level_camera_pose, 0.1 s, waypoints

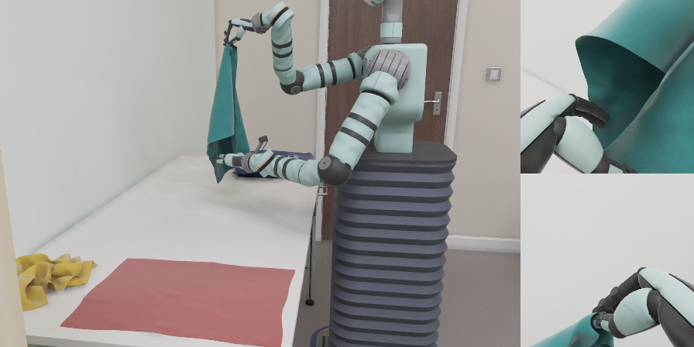R -111 -14 1654, -56 79 25, -72 -62 33, 0, tips 12 31 104, 18 39 105, 3 39 105. L -102 372 1642, -15 17 97, 99 0 15, 66, tips 13 0 105, 18 -78 106, 3 -78 105. Base. Camera 1359, 0 25 97, 100 0 0
R472496664444579525428438533000t500500500i500500500m500500500 L474593660485517597599500515066t500500500i500500500m500500500 B500500500

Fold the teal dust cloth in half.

R472496663443579525428438532000t508540474i494473481m502485490 L475593661485517597599500515065 B500501500
